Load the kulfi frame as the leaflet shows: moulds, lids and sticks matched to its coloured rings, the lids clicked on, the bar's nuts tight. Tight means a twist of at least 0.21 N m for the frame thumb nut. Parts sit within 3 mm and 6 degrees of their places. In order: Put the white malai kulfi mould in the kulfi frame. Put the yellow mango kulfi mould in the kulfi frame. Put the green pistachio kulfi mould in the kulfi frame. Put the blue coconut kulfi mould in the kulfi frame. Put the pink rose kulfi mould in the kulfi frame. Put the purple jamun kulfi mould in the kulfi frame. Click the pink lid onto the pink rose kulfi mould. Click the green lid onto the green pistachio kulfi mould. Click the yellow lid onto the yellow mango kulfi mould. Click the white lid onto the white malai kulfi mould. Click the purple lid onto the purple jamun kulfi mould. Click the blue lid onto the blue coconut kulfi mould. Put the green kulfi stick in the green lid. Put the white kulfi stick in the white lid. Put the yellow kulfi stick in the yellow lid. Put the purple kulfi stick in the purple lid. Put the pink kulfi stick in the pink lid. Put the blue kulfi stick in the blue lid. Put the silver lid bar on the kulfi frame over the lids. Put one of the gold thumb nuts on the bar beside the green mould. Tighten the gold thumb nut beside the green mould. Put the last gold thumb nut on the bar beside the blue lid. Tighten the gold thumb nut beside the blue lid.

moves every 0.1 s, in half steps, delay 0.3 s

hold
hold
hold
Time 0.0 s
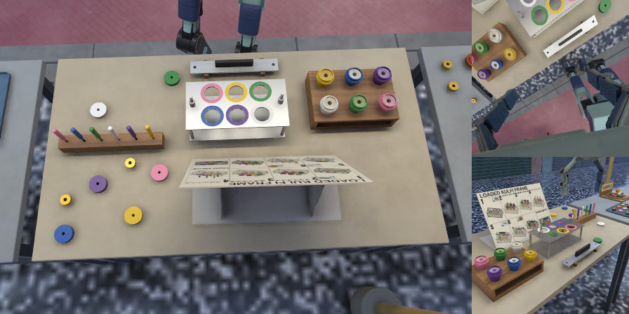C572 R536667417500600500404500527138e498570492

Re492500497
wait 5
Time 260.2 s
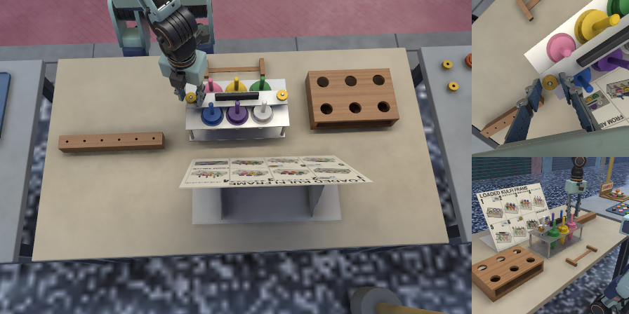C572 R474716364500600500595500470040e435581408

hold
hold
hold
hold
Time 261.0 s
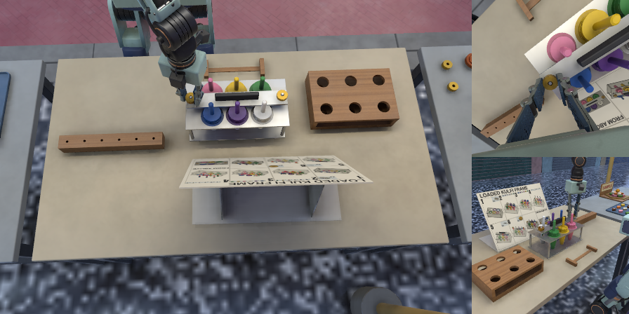C572 R474716364500600500595500468028e435581408

R502500500498606500500
R502500500498604500500
R502500500500604498500
R502500500498606498500
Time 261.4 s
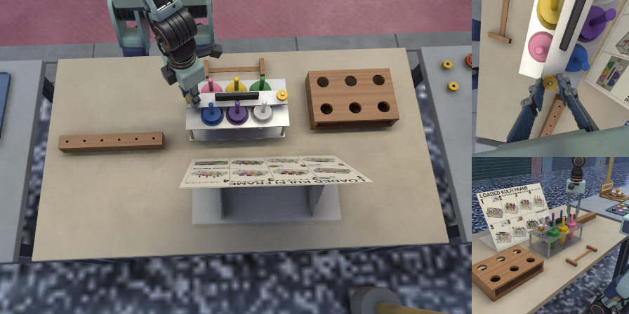C572 R474716364500600500542500409028e441579411

R504500500498606500500
R504500500500604500500
R504500500500604500500
R504500498498606500500
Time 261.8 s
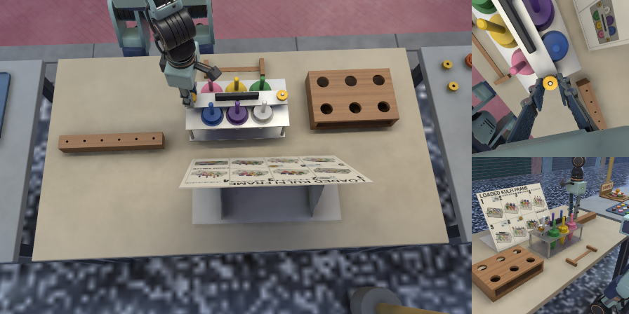C572 R474716364500600500474500404028e445578413

R504500498498604500500
R502500498500604500500
R502498498500604500500
R502498498498604500500
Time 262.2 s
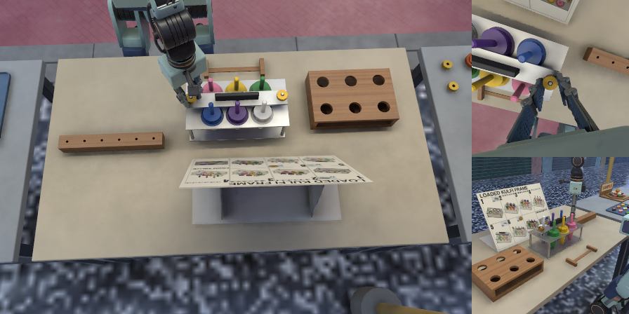C572 R474716364500600500413500451028e450578414

R502498498498608500500
R502498498500604500500
R502498500500604500500
R502498500500606500500
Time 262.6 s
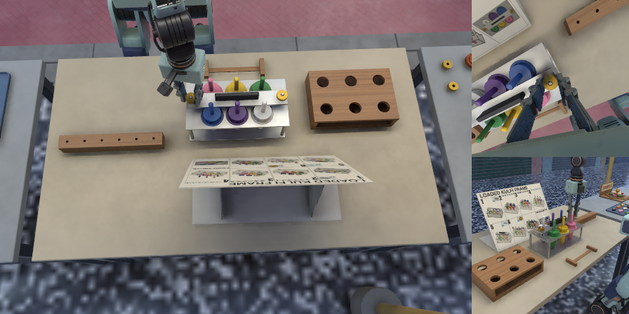C572 R474716364500600500404500528028e455578416

R502498500500606500500
R502498500500606500500
R502498500500606500500
R502498500500604500500
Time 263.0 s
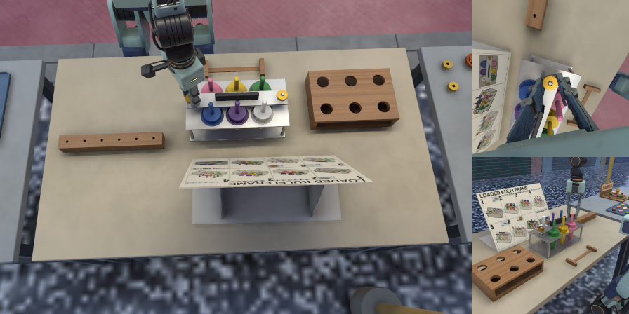C572 R474716364500600500453500588028e459578418

R502500500500606500500
R502500502500604500500
R502498502500580500500
R502498502500540500500
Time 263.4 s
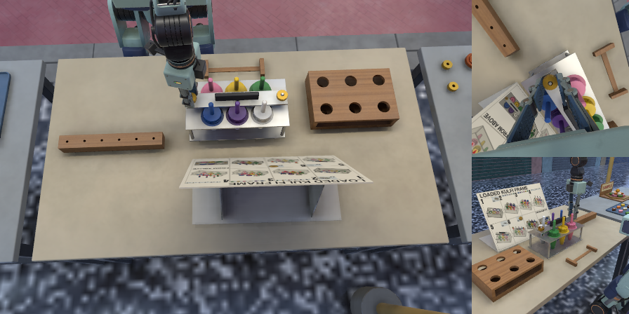C572 R474716363500600500531500595028e465578419

hold
hold
R502498502500500500514
R502498502502500500512
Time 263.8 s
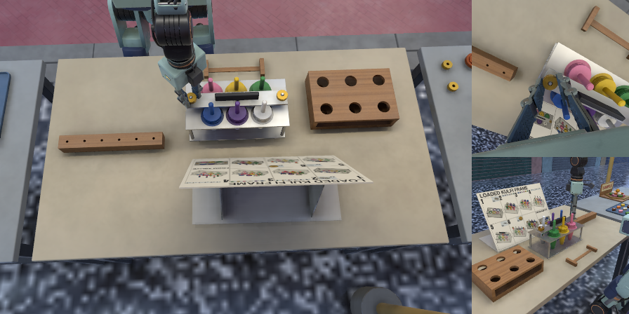C572 R474716363500600499570500571028e469579421

hold
R500500500500498500500
R500502500500490500500
R500500500500452500500
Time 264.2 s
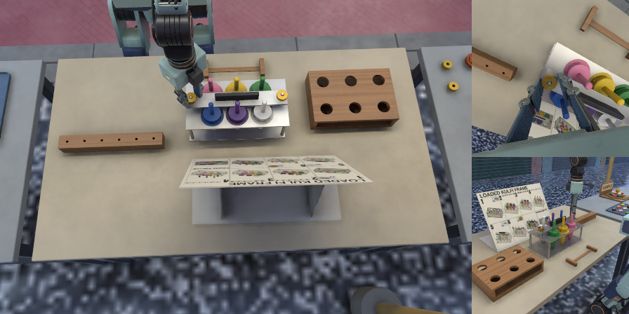C572 R474716364500600500571500571039e469579421

R498500500500412500500
R498500500498394500500
R500500500500392500500
R500500500500390500500
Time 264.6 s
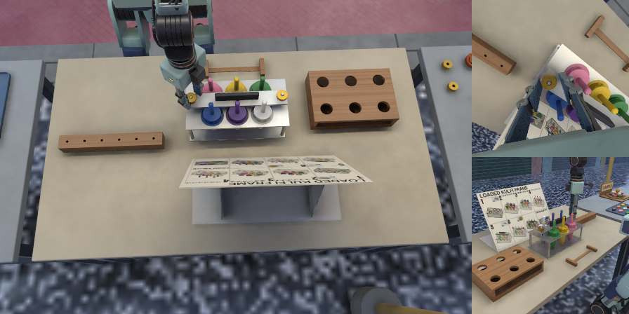C572 R474716364500600500551500586040e468579420

R500500500500390500500
R500500500500388500500
R500498500500392500500
R500498500500392500500
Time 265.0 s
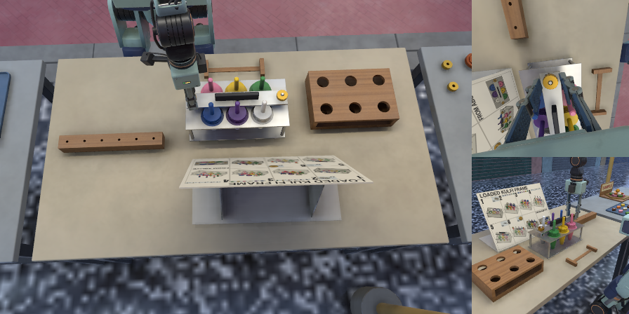C572 R474716364500600500471500596040e462578419

R500500500500390500500
R498502500500392500500
R498500500502390500500
R500500500502388500500
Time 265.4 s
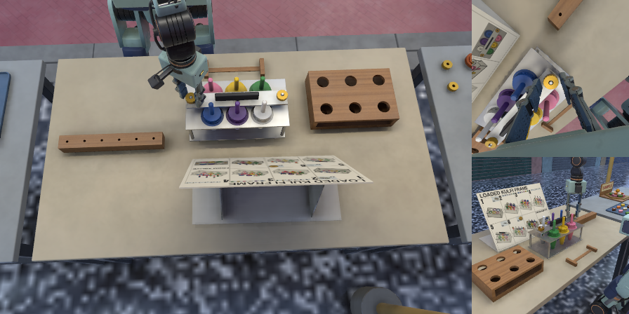C572 R474716364500600499410500543040e457577417

R500500500500388500500
R500500500500392500500
R500500500500390500500
R500500498500390500500
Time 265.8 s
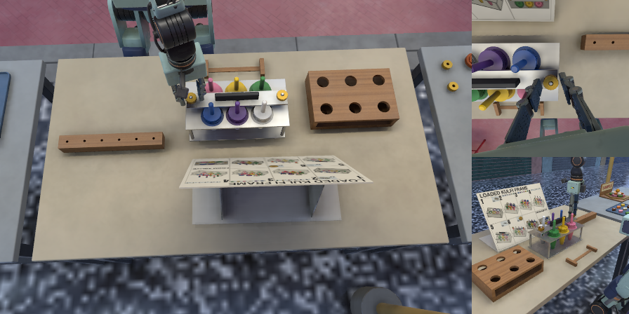C572 R474716364500600500412500452040e451578415

R500500500500392500500
R500500500500390500500
R500500500500390502500
R500500500500390502500
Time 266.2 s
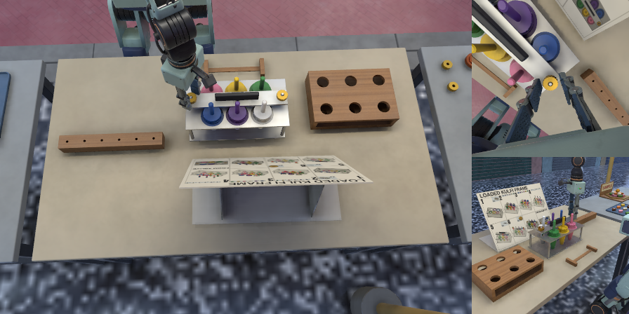C572 R474716363500600500477500403040e446578413

R500500500502390500500
R498500500502390500500
R498502500500396500500
R500502500500418500500
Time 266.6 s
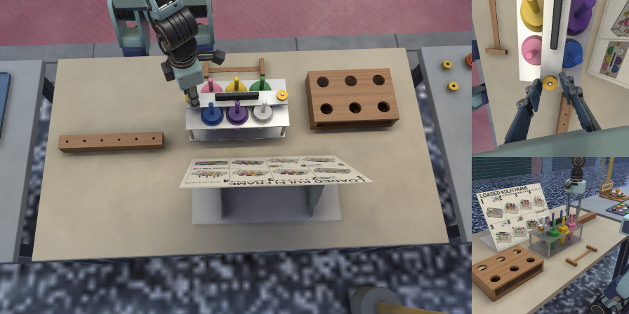C572 R474716364500600500557500418040e440579410

R500500500500446500500
R500500500500474500500
hold
hold
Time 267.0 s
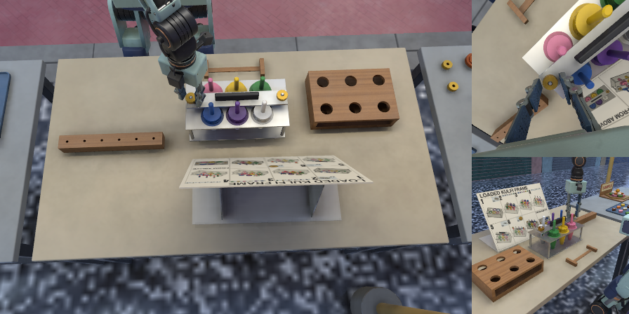C572 R474716364500600500593500463040e436580409

R500500500500500500481
hold
hold
hold
hold
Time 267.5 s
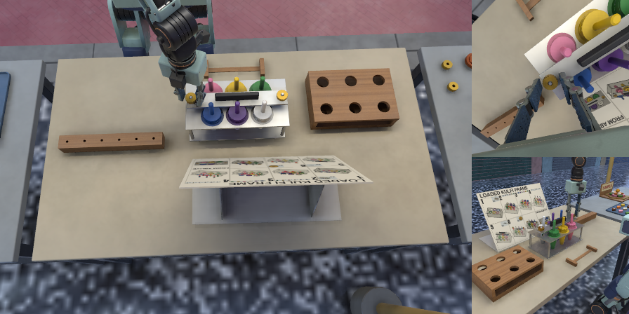C572 R474716364500600500595500470037e435581408

hold
R500500500500508500492
R502500500500546500500
R502500500500584500500
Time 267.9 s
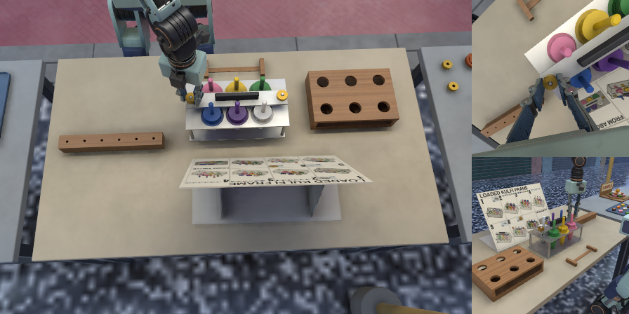C572 R474716364500600500595500470028e435581408

R502500500500600498500
R502500500498606498500
R502500500498606500500
R502498500500606500500
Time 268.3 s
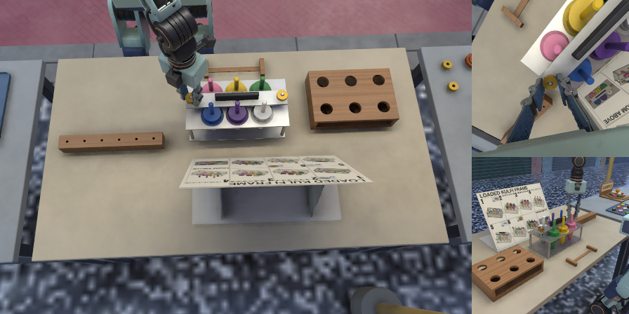C572 R474716364500600500581500441028e438580409

R502498500500606500500
R502498500498604500500
R502498500498604500500
R502498500500604500500
